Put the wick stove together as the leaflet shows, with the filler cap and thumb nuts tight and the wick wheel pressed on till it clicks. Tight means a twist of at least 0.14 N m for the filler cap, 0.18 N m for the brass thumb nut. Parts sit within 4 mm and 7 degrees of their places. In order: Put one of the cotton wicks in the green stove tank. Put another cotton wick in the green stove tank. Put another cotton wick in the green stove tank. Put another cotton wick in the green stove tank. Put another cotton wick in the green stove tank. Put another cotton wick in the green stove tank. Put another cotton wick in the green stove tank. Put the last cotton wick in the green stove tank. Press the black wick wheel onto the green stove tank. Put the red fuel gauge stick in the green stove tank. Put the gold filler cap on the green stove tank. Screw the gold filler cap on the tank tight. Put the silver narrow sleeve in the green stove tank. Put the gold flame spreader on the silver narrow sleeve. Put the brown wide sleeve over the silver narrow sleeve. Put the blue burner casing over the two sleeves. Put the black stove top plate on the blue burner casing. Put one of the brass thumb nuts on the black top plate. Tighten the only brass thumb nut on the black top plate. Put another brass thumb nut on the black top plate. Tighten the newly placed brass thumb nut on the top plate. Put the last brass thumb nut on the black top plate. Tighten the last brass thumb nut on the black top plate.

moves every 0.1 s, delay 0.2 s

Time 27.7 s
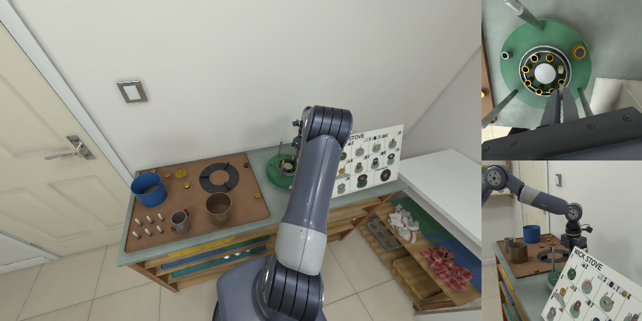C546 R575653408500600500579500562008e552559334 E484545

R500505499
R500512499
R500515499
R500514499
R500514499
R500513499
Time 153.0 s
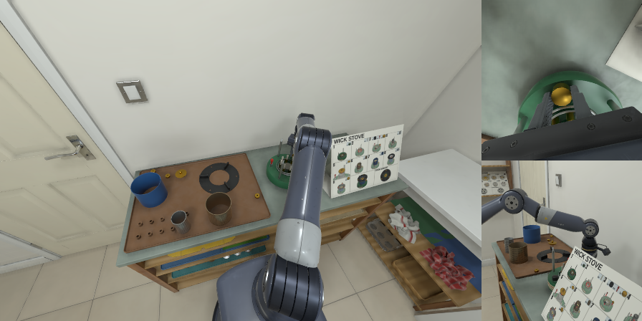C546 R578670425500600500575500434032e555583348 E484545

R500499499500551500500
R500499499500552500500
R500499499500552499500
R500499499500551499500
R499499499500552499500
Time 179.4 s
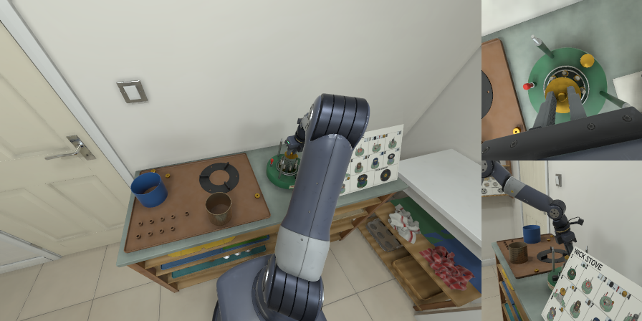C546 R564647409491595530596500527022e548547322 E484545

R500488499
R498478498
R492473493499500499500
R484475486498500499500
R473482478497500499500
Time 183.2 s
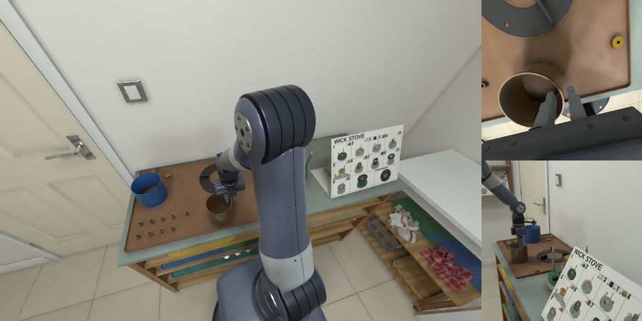C546 R491662350500600500596500527022e513536304 E484545

R500499500
hold
R501500500500500500478
hold
hold
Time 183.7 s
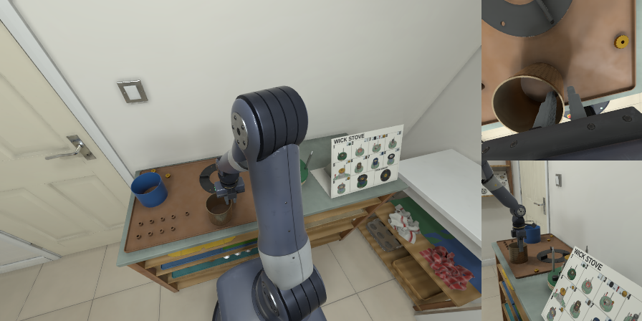C546 R491665350500600500596500527020e512537306 E484545

hold
hold
hold
R501497500
R502488500
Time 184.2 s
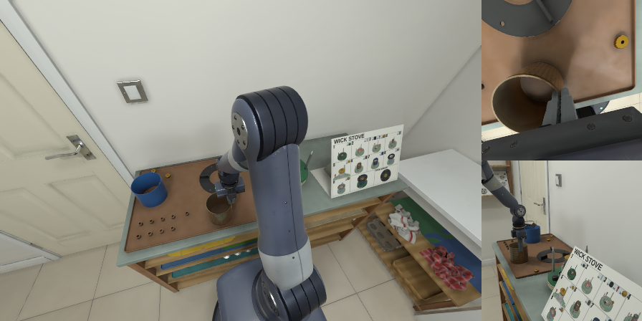C546 R491665350500600500596500527003e512537306 E484545

R504476502
R512467508
R521462515
R529463519
R533465522
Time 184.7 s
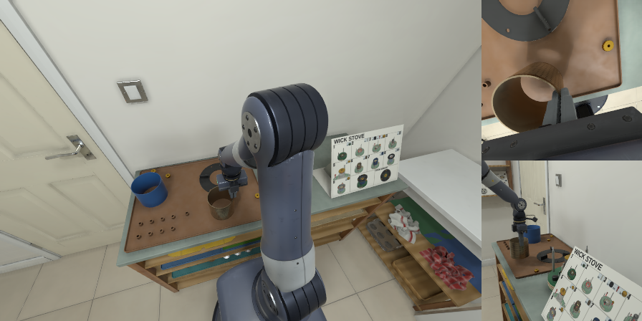C546 R495654352500600500596500527003e516534301 E484545

R534468524
R535469525
R537470526
R537472525
R538473526
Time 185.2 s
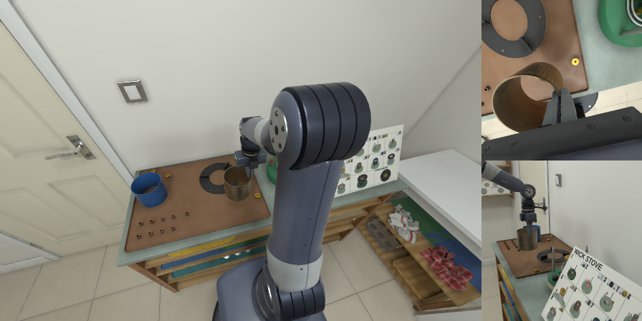C546 R512636365500600500596500527003e525531296 E484545

R538475526
R539475527
R539476527
R539477527
R540479527
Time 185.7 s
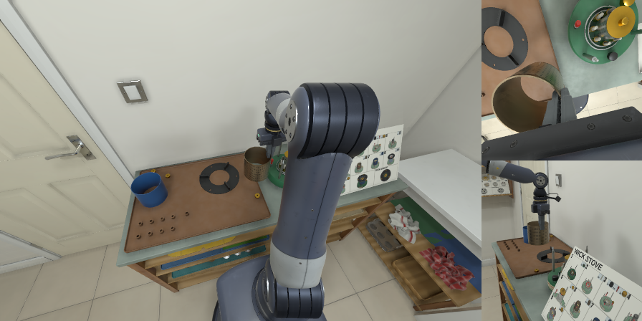C546 R535621381500600500596500527003e532533302 E484545

R540481527
R541482529
R540485529
R542487529
R542494528
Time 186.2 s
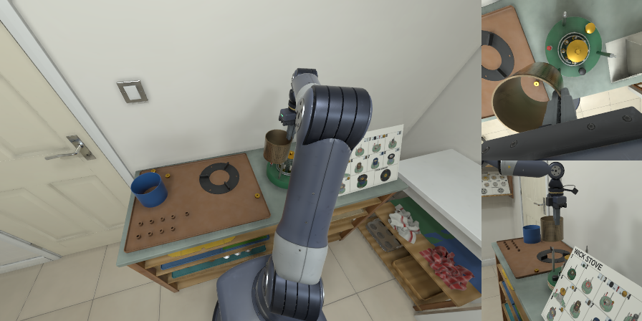C546 R557611397500600500596500527003e541540315 E484545

R539502527
R532512523
R524522516
R513526508
R506525503
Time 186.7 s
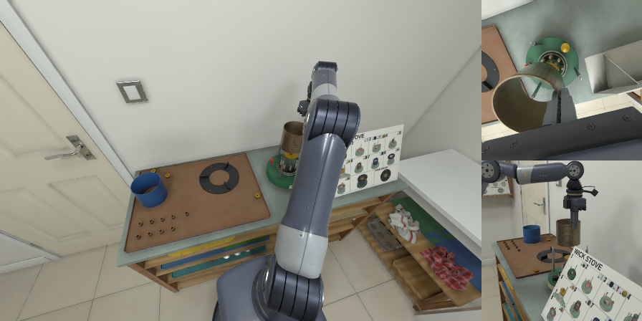C546 R576615410500600500596500527003e550554329 E484545

R501515500500500501500
hold
hold
hold
hold
hold
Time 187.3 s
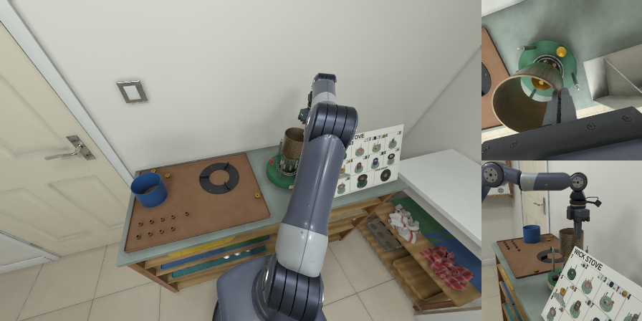C546 R578622411500600500596500527003e552556331 E484545

hold
R499498498
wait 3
R499509499
R498519500
R498525500
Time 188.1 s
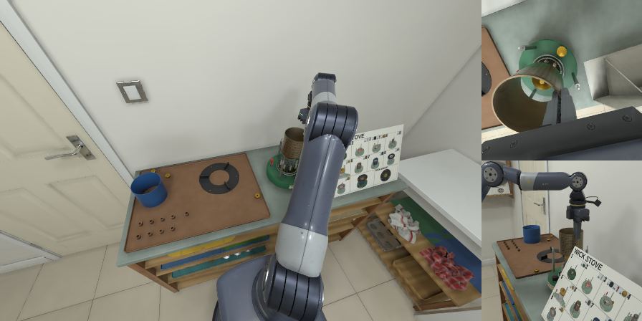C546 R578622411500600500596500527003e552556331 E484545

R499527499
R500530498
R500530498499500501500
R500529499
R500528499
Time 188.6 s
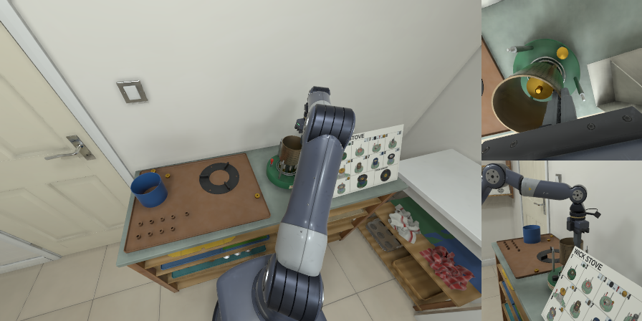C546 R577638411500600500596500527003e552559334 E484545

R499526498
R499520499500500500500
R500511499
hold
hold
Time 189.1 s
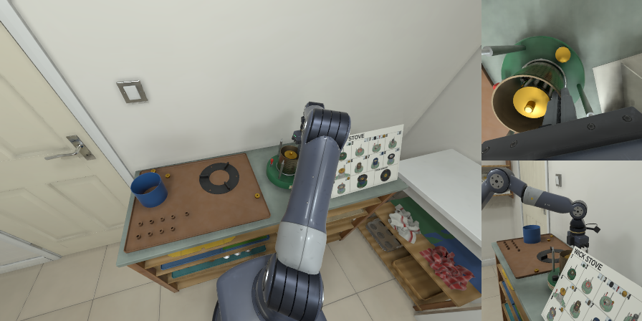C546 R577651411499600499596501527003e553562337 E484545

hold
R499499499500500500514
R499499499500500500510
hold
hold
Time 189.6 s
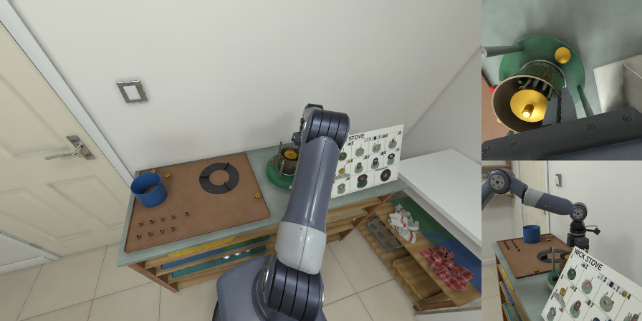C546 R577652412500600499596501527012e553563337 E484545

R500498499
R500491499
R500483499
R500477499
R500477499
R500485499
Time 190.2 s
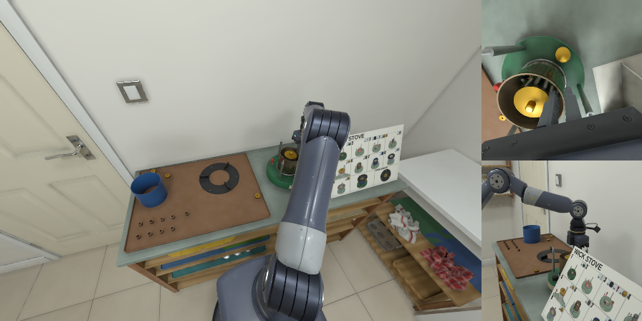C546 R577647412499600499596501527013e553561335 E484545

hold
hold
hold
hold
R490493496500500500505
R479488494
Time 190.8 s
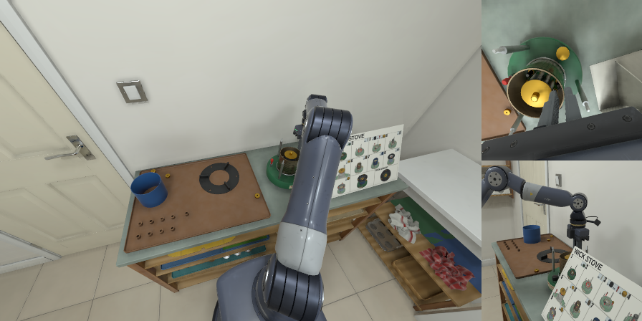C546 R577642412499600499596501527013e552560335 E484545

R465487491500501500500
R455491489
R449493487500501500500
R447495487500501500500
R447497487500501500500
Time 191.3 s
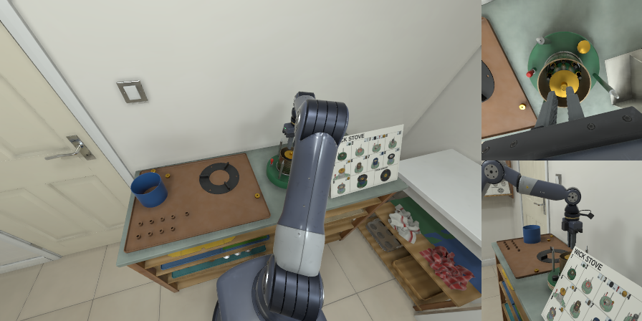C546 R557637407499600499597501526018e543551329 E484545

R447499487500501500500
R447499487500501500500
R447500487501501500500
R447500487501501500500
R447501487500502501500
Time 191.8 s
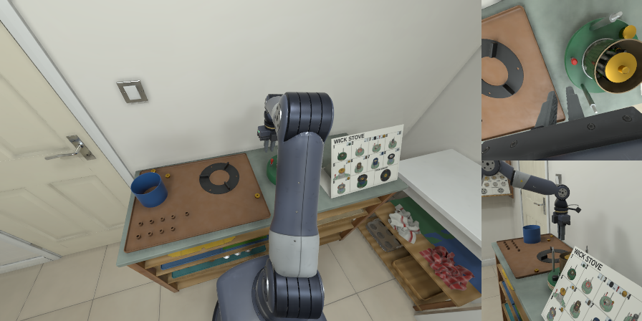C546 R528637400500600499597500524018e530545323 E484545

R448501487
R448501487500501500500
R447502487500501500500
R448502488500501501500
R448502488500502501500
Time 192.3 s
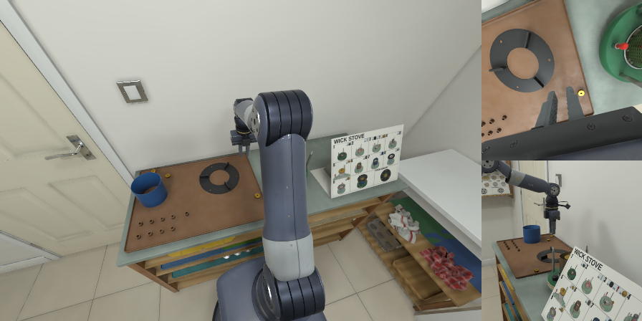C546 R499638393500600499598500521018e518543319 E484545

R448502488
R447503487500501500500
R448503487
R448504487501501500500
R449504487501502501500
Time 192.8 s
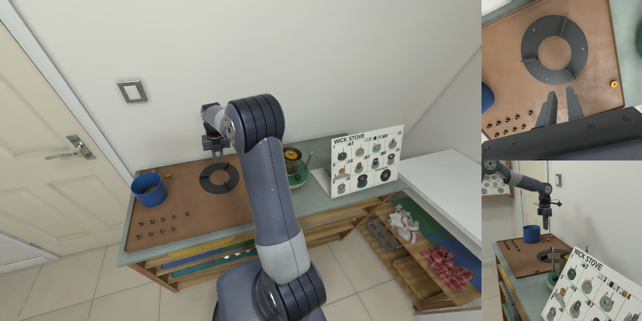C546 R470640387500600499598500519018e505546318 E484545

R448504487
R448504488500501500500
R447506488500501500500
R448506487500501501500
R449507487500501501500
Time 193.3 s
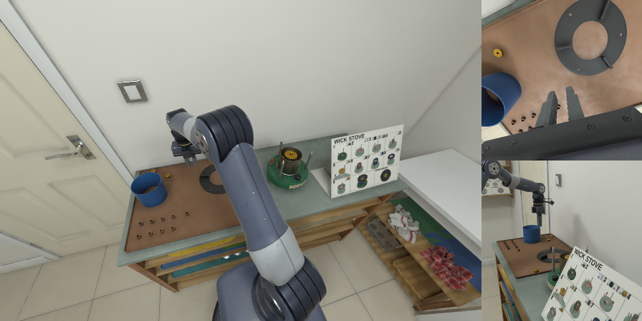C546 R441643380501600500599499516018e491553318 E484545

R450508488
R451510488500501500500
R454512489
R466516492501501501500
R479517495
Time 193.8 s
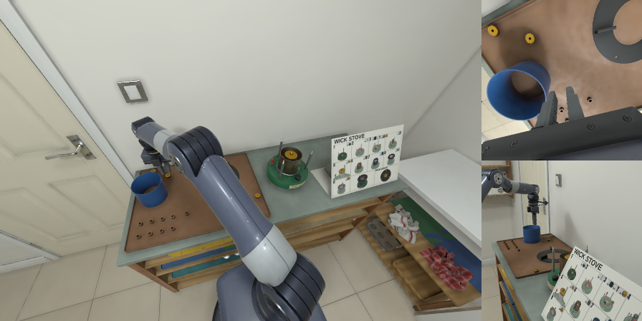C546 R416647374501600500599499515018e478564319 E484545

R492510498
R498503499
R501499499
hold
R502500499
R502507499
